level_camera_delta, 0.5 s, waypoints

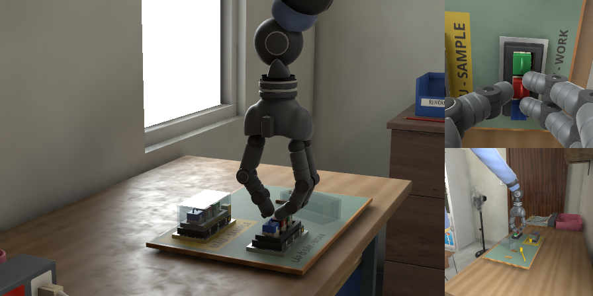R 89 329 1069, 1 100 -1, 90 -1 -44, 7, tips 0 -17 177, 15 13 176, -15 12 176. Camera 406, 0 21 98, 100 0 0

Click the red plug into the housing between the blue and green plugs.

R499500502501502501509t500500500i500508505m500511506
